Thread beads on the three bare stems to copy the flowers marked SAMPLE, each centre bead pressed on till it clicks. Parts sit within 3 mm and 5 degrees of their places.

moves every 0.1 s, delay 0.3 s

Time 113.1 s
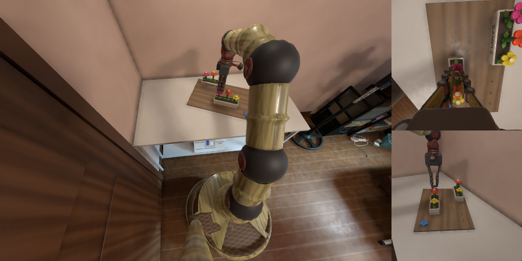C559 R540648416500600500531500595012e540547315

R500499498
R500501498
R500503499
R501504499
R501504499
R500503499
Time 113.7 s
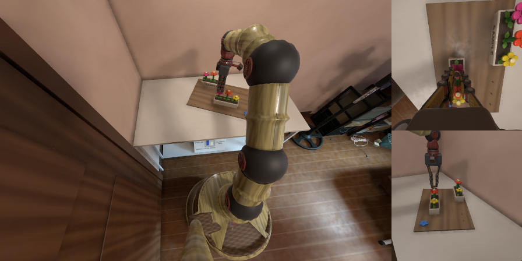C559 R539648415500600500532500595012e540547315

R500504499
R500504499
R500505499
R500508499
hold
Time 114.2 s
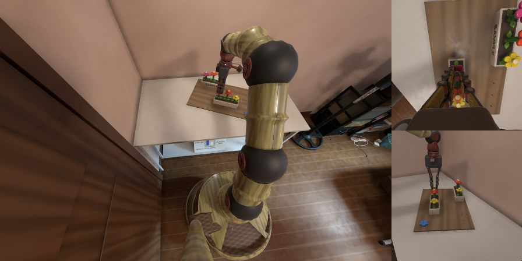C559 R539651416500600500532499595012e540548316

R500499500
R500498499
hold
hold
hold
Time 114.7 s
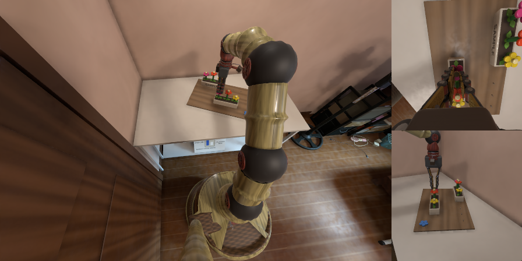C559 R539651416501600500531500595012e540548316

hold
R500498499500500501510
hold
hold
hold
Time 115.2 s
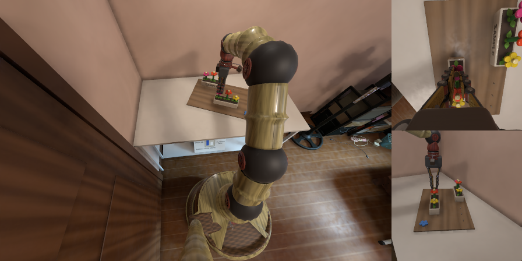C559 R539651416500600500531500595012e540548316

hold
R500498498
R500496498
R501488498
R501478498502501500538
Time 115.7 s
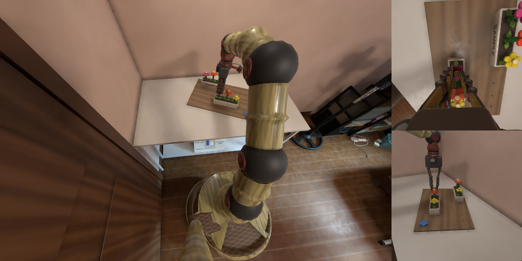C559 R539651416500600500532500595022e540548316

R501469495507505501500
R500465490512510503500
R501463483516514503500
R502465477516514503500
R501471474514512503500
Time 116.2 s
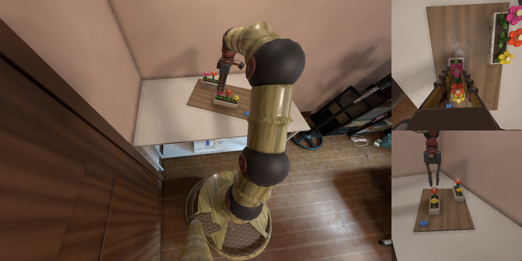C559 R539641414499600507536494593022e541541305

R501478474510509502500
R501486478506506501500
R501490484504504501500
R501495491
hold
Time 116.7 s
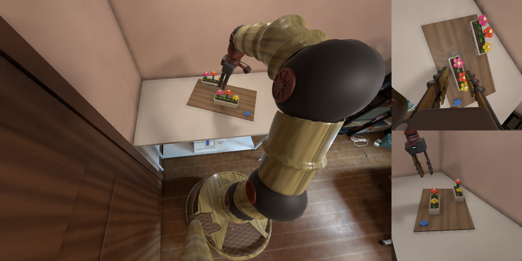C559 R540626402499595533556474578051e541531278

hold
hold
hold
hold
R501498498
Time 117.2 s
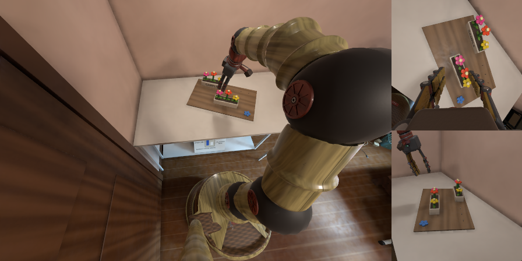C559 R540625399499594535558472576060e541530275

hold
R501498499
hold
hold
hold
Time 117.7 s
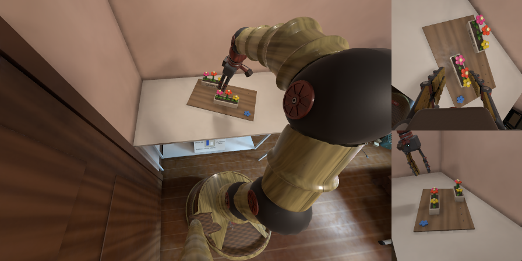C559 R540625399499594535558472577060e541530275

hold
hold
hold
hold
hold
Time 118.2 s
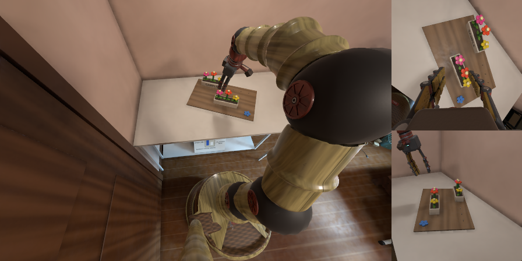C559 R540625399499594535558472577060e541530275

hold
hold
hold
hold
hold
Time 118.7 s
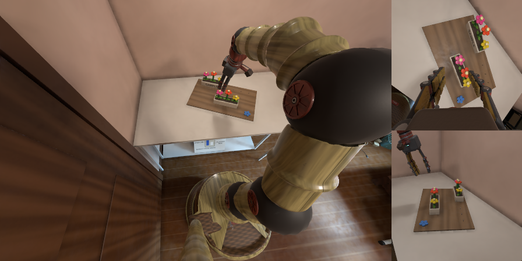C559 R540625399499594535558472577060e541530275

done
